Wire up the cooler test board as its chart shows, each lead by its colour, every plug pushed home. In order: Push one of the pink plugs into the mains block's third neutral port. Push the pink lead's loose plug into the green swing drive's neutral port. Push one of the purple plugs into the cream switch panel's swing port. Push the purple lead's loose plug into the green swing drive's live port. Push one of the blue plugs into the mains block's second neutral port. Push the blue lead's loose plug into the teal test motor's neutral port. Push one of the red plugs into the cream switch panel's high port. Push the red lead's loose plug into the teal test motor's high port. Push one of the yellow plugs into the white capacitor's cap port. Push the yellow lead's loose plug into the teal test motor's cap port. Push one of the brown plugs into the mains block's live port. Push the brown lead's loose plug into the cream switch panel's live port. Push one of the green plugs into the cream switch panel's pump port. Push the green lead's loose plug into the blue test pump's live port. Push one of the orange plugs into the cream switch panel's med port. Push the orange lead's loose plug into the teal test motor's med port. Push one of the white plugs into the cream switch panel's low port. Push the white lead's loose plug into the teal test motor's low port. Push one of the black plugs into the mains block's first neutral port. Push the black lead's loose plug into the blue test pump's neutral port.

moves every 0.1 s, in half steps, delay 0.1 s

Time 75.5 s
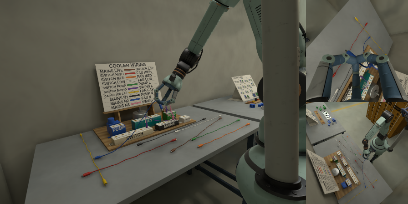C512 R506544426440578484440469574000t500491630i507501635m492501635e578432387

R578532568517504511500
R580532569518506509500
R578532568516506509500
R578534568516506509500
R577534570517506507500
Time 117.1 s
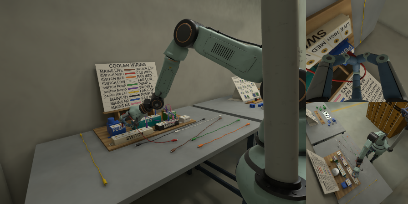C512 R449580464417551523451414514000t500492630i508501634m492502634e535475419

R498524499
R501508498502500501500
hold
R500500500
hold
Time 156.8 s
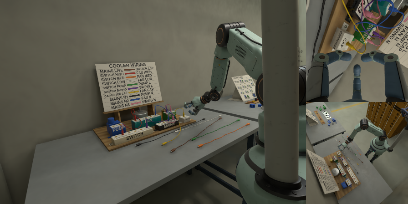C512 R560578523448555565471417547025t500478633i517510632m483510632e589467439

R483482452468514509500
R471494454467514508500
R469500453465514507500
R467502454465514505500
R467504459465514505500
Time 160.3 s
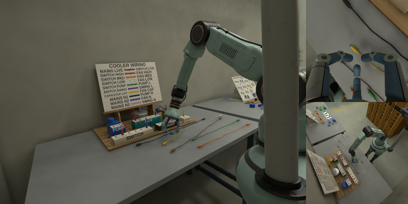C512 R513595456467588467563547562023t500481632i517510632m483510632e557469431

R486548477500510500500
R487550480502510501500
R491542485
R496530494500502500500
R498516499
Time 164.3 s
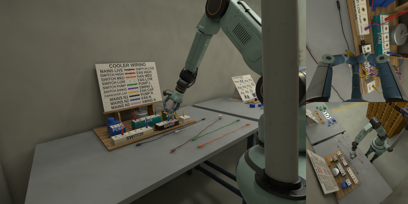C512 R518569479454586521508480598001t500491630i507501634m491501634e569447415

R501478550533480503500
R496480552534480501500
R492482553534480501500
R483486552534480501500
R478490549535480499500
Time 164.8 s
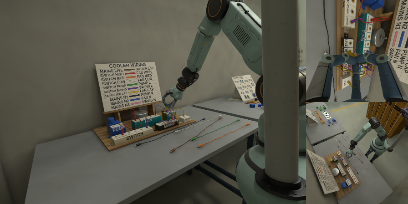C512 R517563493448577537490452587001t500491630i507501634m492501634e570448417

R472492549535480499500
R467496545533480498500
R461500543533482498500
R458502539535482499500
R459504537536482497500
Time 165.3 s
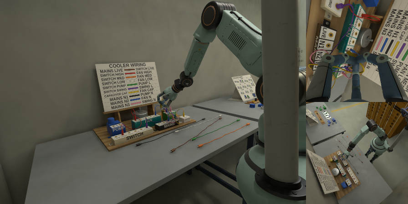C512 R508562506441565548474429565001t500491630i507501634m491501634e567454423

R456506538534480496500
R452512539534480496500
R449520540534482496500
R452536539523490496500
R458552535512494498500
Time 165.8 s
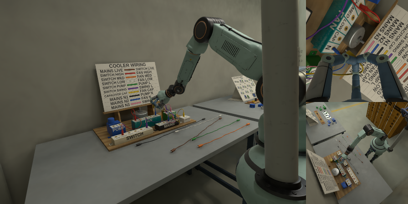C512 R495566517435552555462415535001t500491630i507501634m492501634e561465430

R474554522
R491546507
R498526499
hold
hold
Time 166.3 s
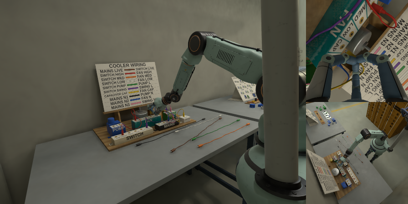C512 R490577521434551555461414532001t500491630i507501634m492501634e556478436

R500504500
R500508500501500503500
R501510498
R503512499501500503500
R502512501
R499510502
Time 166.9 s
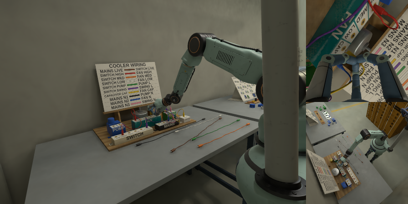C512 R490579521433549556462413532001t500491630i507501634m492501634e556480437

R498510499
R499514497
R500516500497500497500
R500520500494500493500
R500522500494500493500
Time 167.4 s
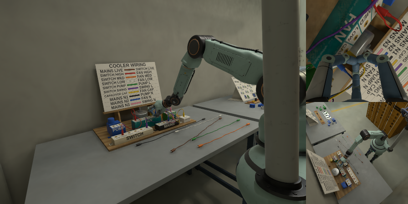C512 R490581521433549555462413532000t500492629i507502634m492502634e556481438

R500524500
R500526500
R500520500i479489481
Rm522490481
hold
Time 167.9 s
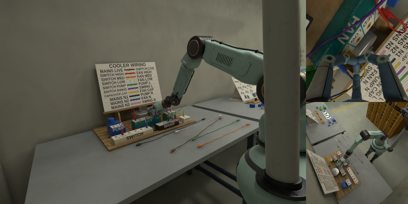C512 R490583521434552555460414533000t500493629i507503634m492503634e555482438

R500514500
R500508500t500508495
R500504500
R500502500t500508494
R500500500i478489481m522489481
hold
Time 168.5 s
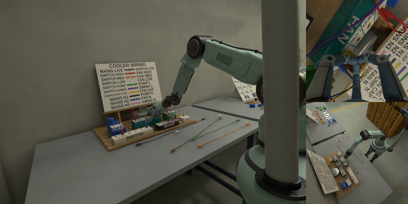C512 R490583521435553554460415534000t500493630i507503634m492503634e555482438

hold
Rt500509493
hold
Rt500505496i485493486m515494486
Rt500496500i498501494m502501494
Rt500489503i508507498m493507498
Rt500489504i510508499m492508499
Rt500489503i510507500m491508500
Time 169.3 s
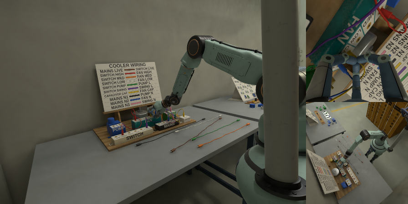C512 R490582521435553554460415534008t500488630i511506632m489505632e555481438

Rt500490503i504503500m493505500
R502506501t500491503m495504500
R503506499t500491504i499500501
R509496493t500490504m498501501
R518482488i500499500m499500501
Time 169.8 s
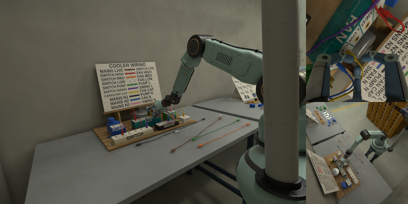C512 R490581521435553554459415534023t500484631i517510632m481512632e555481438

R531466478t500492503m500499501
R541452467500500500500t500501500m502498501
R552444456501494492500t500505498m503498500
R559440450500486483500t500506498
R558442452501482477500
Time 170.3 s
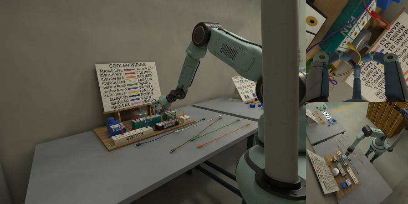C512 R500571513435554553457416533026t500477634i517509632m482511633e561467432

R556444453503478471500
R555448455501478470500
R557448456501478470500
R564458465501478470500
R571468473502476468500
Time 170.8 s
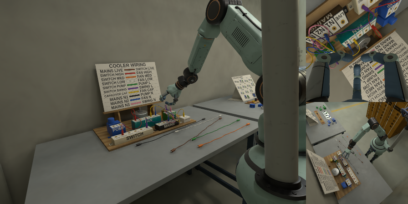C512 R517555500442570542430431519023t500480633i517509632m483510633e573447416

R581482487502476468500
R584496500502478468500
R585510515502478468500
R583520523502478468500
R581528529502478468500
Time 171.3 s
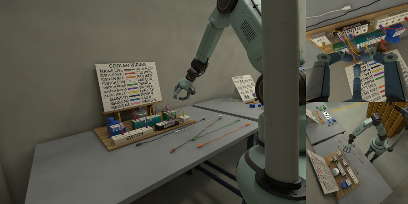C512 R537553498454582534413450502023t500481633i517509632m483510633e579443413

R579528530502478468500
R579528530502480468500
R577528529504480469500
R579530530504478469500
R577528529503478471500
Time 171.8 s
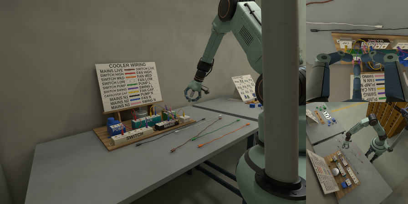C512 R561561507474593528404480479023t500481633i517509632m483510633e584449422

R577528529504480469500
R577528529504480469500
R577528529504478469500
R577528529504478469500
R577528529504480469500
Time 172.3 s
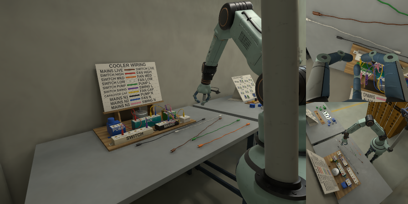C512 R583569514495596527409507459023t500481633i517509632m483510633e588456430

R577528529504478469500
R574532530504478469500
R574538530504478469500
R567544531504478469500
R558550532504480469500
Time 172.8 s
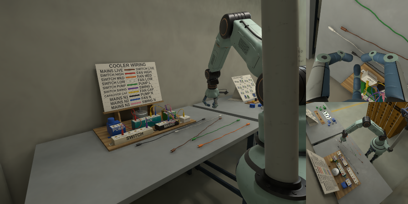C512 R603577522514594530423529443023t500481633i517509632m483510633e591462436

R547556532505482472500
R537558530503484476500
R525552523502488484500
R514540519503494493500
R505522509502498496500
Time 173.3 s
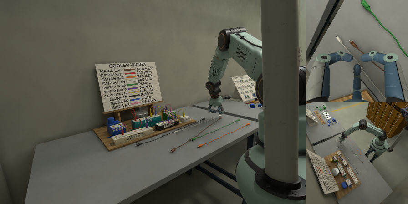C512 R615592529529589535442546433023t500481633i517509632m483510633e593476445

hold
hold
hold
R511518511500506500500
R520536521500512500500
